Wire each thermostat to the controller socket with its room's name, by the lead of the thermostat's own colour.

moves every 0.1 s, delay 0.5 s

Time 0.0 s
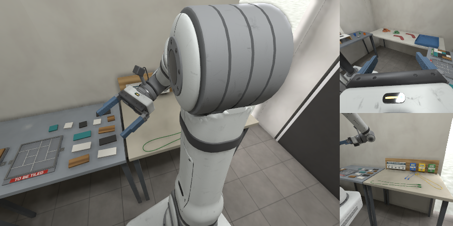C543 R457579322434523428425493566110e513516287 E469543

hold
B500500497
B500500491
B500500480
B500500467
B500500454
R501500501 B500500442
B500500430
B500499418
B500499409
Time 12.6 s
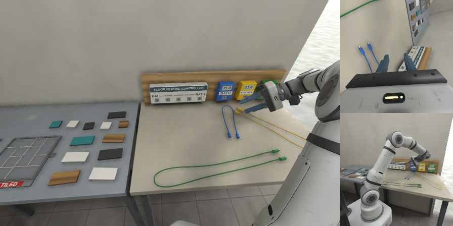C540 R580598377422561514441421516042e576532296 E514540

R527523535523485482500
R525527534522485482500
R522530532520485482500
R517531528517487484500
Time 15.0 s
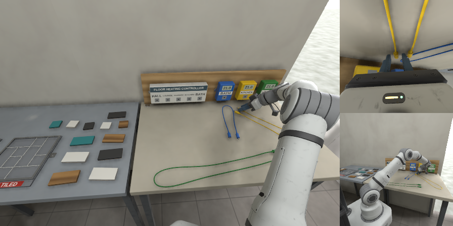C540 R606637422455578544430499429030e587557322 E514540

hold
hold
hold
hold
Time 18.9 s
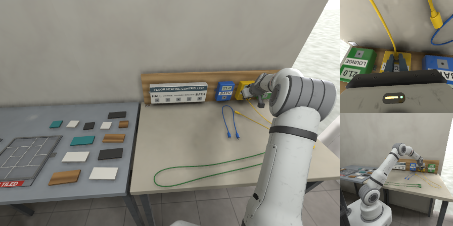C540 R616626436513578562402521494013e574547320 E514540

R500500498
hold
hold
R501500498
hold
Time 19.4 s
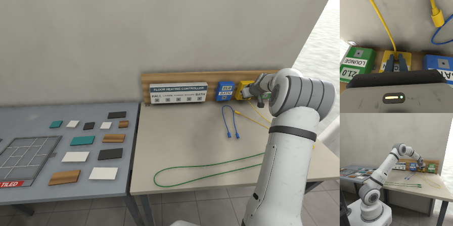C540 R616626436513577562402521494013e574547320 E514540

hold
R501500498500500500516
hold
hold
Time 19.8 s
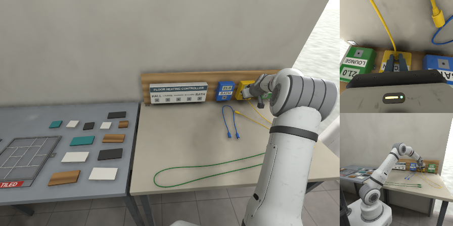C540 R616626436513576564402521494013e574547319 E514540

hold
R499498497499499500500
R498495493499497501500
R496491486499494502500
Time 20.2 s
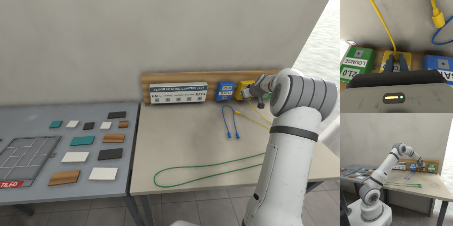C540 R616626435513576564402521494020e574547319 E514540

R494489479498488503500
R491489473497481505500
R488491470496475507500
R485496469496472508500
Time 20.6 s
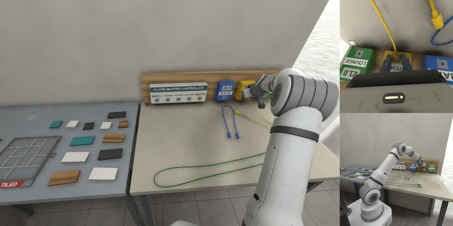C540 R616626435512577563403521493029e574546318 E514540

R484502470496471508500
R484510474496473507500
R485516479496477506500
R487517485497484505500
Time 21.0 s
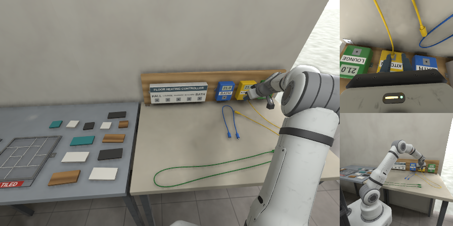C540 R613622425495579561405515473029e575542313 E514540

R491514491498490503500
R495510495
hold
hold
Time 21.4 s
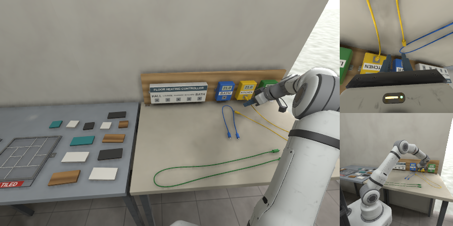C540 R606623414464580549422504438029e581543311 E514540

hold
hold
R498503502
R495507504
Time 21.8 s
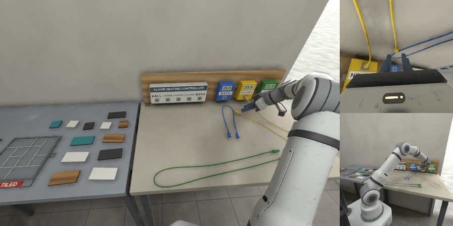C540 R603629410456579542430499428029e583546313 E514540

R493513507
R492516509
R492516509
R493513507
R496509504
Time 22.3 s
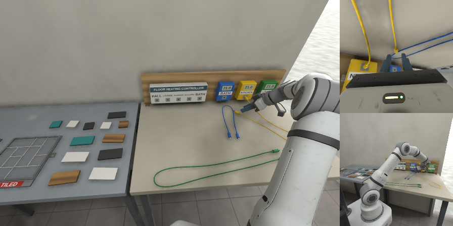C540 R602629411456579542430499428029e583546313 E514540

R498506502
R499503501
hold
hold
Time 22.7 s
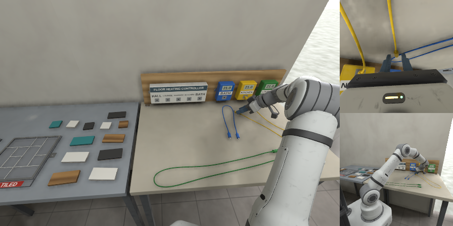C540 R599636414456579542430499428029e583549316 E514540

R500499500501501501471
hold
R500499499500500500500
hold
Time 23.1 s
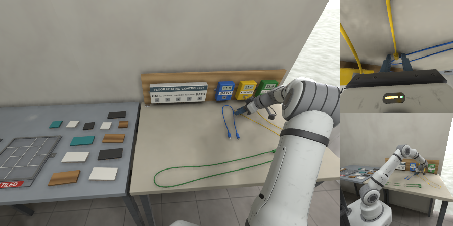C540 R598638415456579542430499428029e583550318 E514540

R500500500
hold
hold
hold
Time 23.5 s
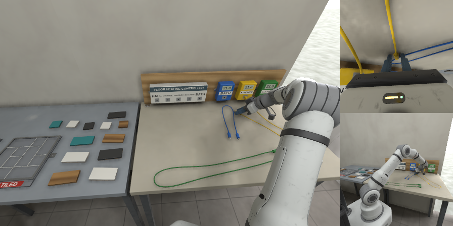C540 R598638415456578543430499429020e583550318 E514540

R498494499500501500500
R495486499500502500500
R488474496499505499500
R480468494499508499500
R468463491499511499500
R457465489498514499500
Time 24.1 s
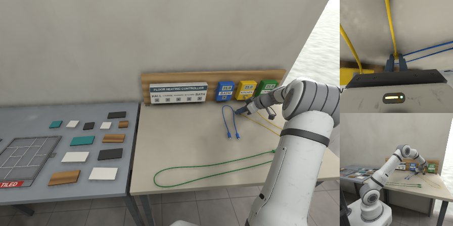C540 R598638415456579543430499429013e583550318 E514540

R448472488498516499500
R442481489498516499500
R439491491499516500500
R438497494499516500500
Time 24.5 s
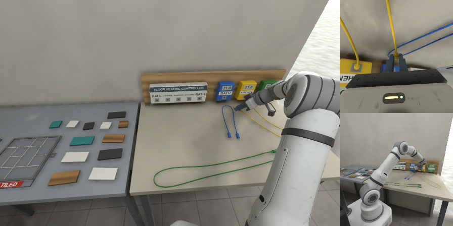C540 R594629414459579545425499434013e577543313 E514540

R439503499500516501500
R441507506502516501500
R448513514502515501500
R455515520502513501500
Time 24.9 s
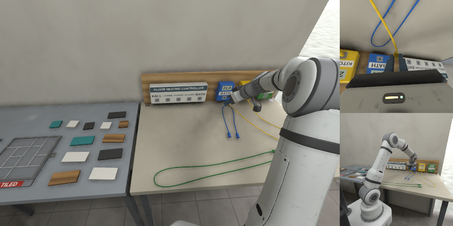C540 R573617410472581551412499452013e562530300 E514540

R465516525502511501500
R473515525502509501500
R484512521501506501500
R492508516501504500500
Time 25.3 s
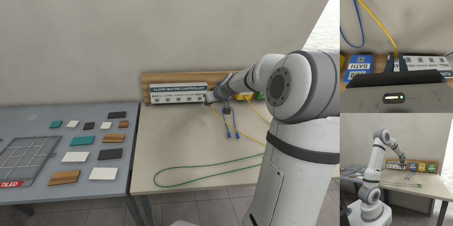C540 R548618409484581556404500474013e549525294 E514540

R498504508
R499501502
hold
hold
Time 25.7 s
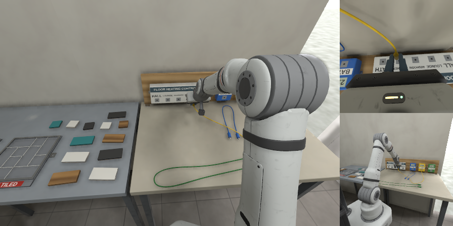C540 R532624418493579560401500489013e542530303 E514540

R500498504
R500497508
R501498509
R501499507500501500500
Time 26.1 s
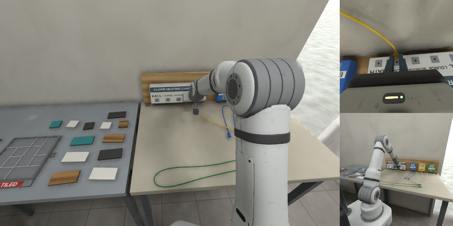C540 R530627423496579561400500493013e540532307 E514540

R500498507
R499499506
R499500507
R499500507
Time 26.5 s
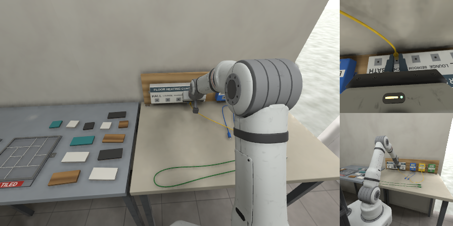C540 R530626425496579561400500493013e540533308 E514540

R499500509
R500499510
R500499510
R500499508
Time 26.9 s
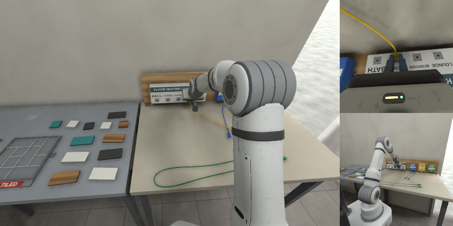C540 R530626427496579561400500494013e540534310 E514540

hold
hold
R500499504
R500499501
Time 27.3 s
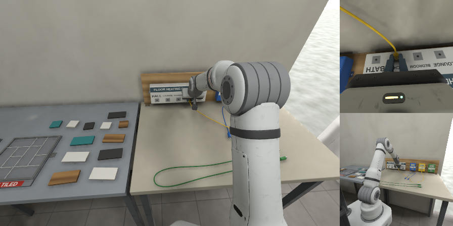C540 R530626430496580560400500494013e540536312 E514540

R500499500
R500499499
hold
hold
hold
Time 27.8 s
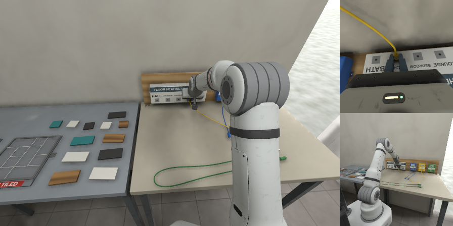C540 R530626430496580560400500494013e540536312 E514540

R500499499500500500516
hold
hold
hold
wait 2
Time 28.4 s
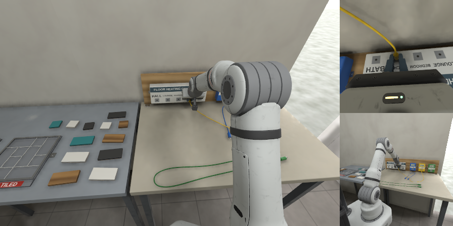C540 R530626429496579561400500494013e540535311 E514540

R501498497500501500500
R502494493500504500500
R503489486500509500500
R504485480499515500500
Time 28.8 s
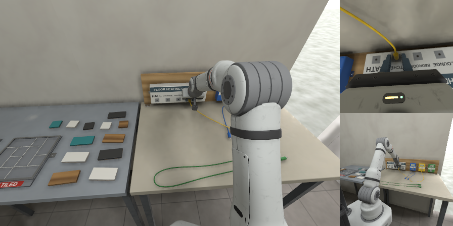C540 R530626429496579561400500494029e540535311 E514540

R507483475499521500500
R510482472499526500500
R511482471499530501500
R513484471498533501500
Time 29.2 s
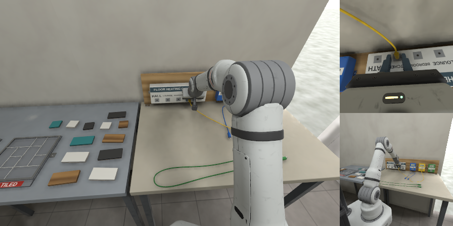C540 R530624427498579561400500498029e540534310 E514540

R515486470498534501503
R515488470498534500500
R517488470499535501500
R517490471499535501500
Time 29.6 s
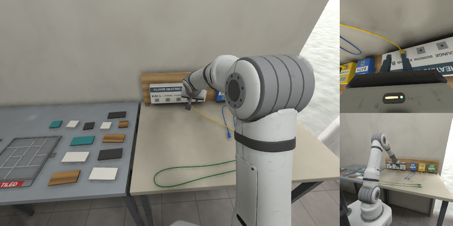C540 R533617417517580558404500529029e538529301 E514540

R519493472499535501500
R519495474499535501500
R520497477499534501500
R520498479499534500500
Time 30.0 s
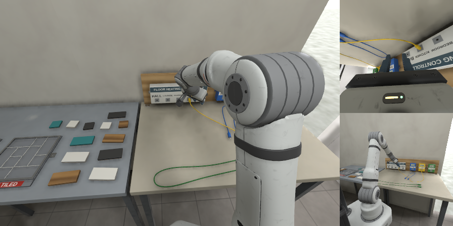C540 R539611404541581542428500570032e535527296 E514540

R519500481499534500500
R519502484499534500500
R520505486499534499500
R520507489499534499500
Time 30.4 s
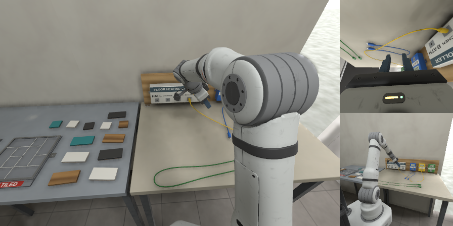C540 R547608393555582517471500596032e535527297 E514540

R519508490499534499500
R519510492499534499500
R518512493499534499500
R518514494499534499500
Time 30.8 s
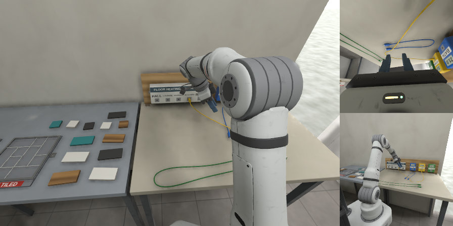C540 R556608386556582488520501598032e536531304 E514540

R517517493499533499500
R515520493499533499500
R512522494499530499500
R510523494499526499500
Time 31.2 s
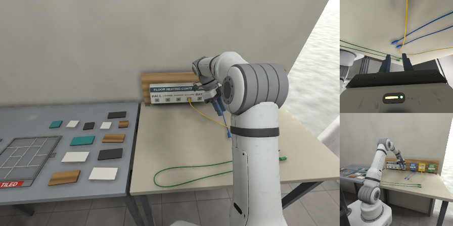C540 R564612382545580461565501576032e541537314 E514540

R508522494499519500500
R505517495499511500500
R502511497500505500500
hold
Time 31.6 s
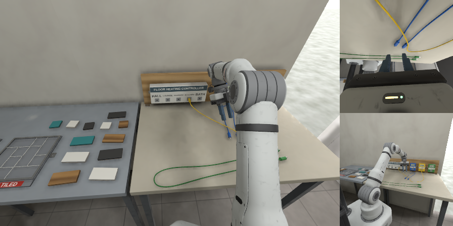C540 R570619379522579443593501537032e550545322 E514540

hold
R500499500500500500500
hold
R501502498
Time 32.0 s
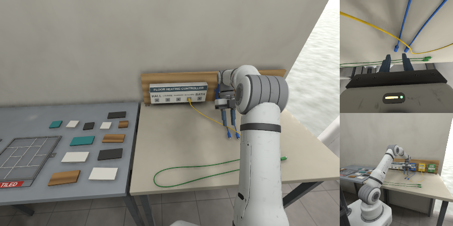C540 R573628377508578438599501514032e556549326 E514540

R501505496
R501509492500499500500
R501514489
R501516488501499500500
R502515489
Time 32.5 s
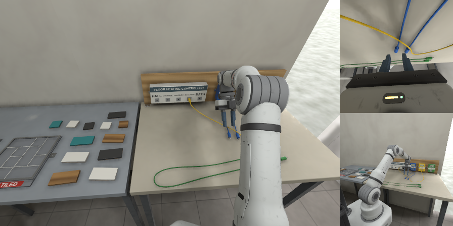C540 R573628377508578438599500513032e556549326 E514540

R501511492
R501507495
R500504498
R500501499
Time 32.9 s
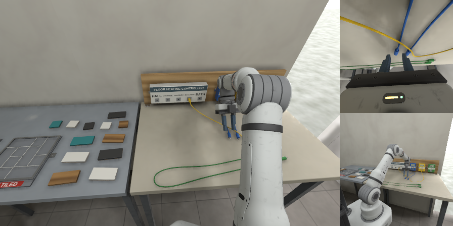C540 R574633373508578438599500514032e556548326 E514540

hold
R500499500500500500468
hold
R500500500
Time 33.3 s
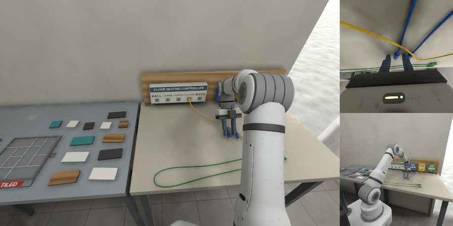C540 R574637370508579439599500514032e556547324 E514540

hold
hold
hold
hold
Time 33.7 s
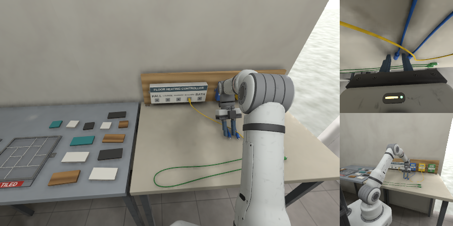C540 R574638370508579439599500514026e556547324 E514540

hold
R499495500500497500500
R499488501500494500500
R498481502500488500500
R497476503501481500500
R495474505501475500500
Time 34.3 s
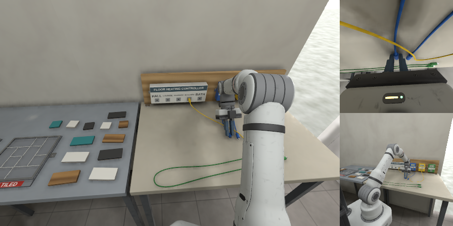C540 R574637370508579439599500514013e557547324 E514540

R493474507501471500500
R492478509501469501500
R490481511501468501500
R489484513501467501500
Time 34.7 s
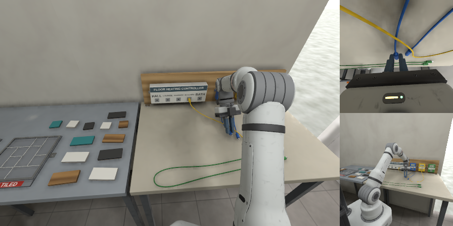C540 R573632371516579440596501527013e555545323 E514540

R487487515501467501500
R486489516501468501500
R486491517501468501500
R486494519501468501500
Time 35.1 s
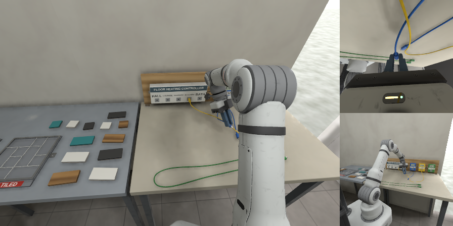C540 R571622374538580454577501564013e548539316 E514540

R486496520500468501500
R486499520500468501500
R487501520500468500500
R487501520501468500500
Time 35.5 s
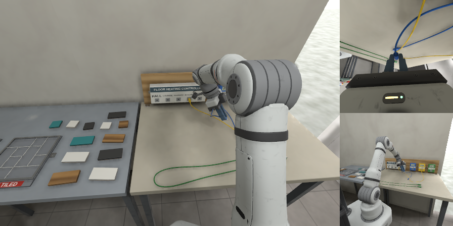C540 R565617380554581477539501592013e541534309 E514540

R487502521501468500500
R488503521501468500500
R489504521501467500500
R490505521501467499500
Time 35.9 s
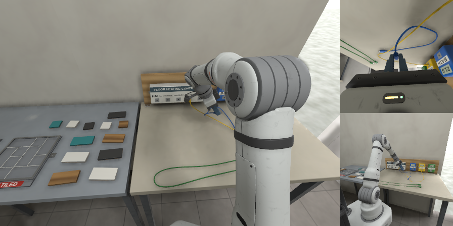C540 R559616389557582503493501600013e538530303 E514540

R490506522501468499500
R491507522501468499500
R492507521501469500500
R493507520501471500500
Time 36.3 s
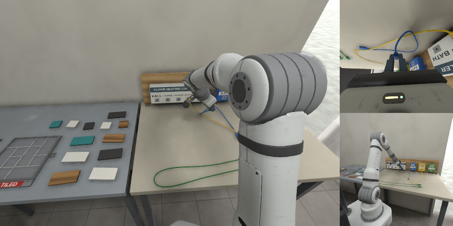C540 R554617398549582529448500586013e538528298 E514540

R493507520501473500500
R494507520501475500500
R495506520502478500500
R497507519501481500500
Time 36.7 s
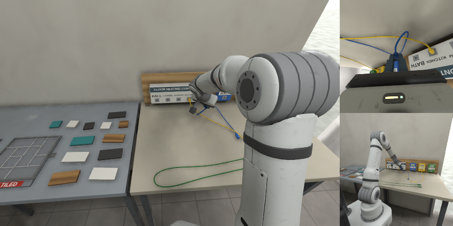C540 R550620407531581550415501553013e540526296 E514540

R497507518501484499500
R497506515501488499500
R497504512501492500500
R499502507500495500500
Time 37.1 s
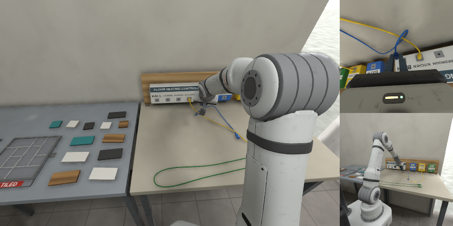C540 R547623415510580559402499518013e543528300 E514540

R500500502500498500500
hold
hold
R500500505500499500500
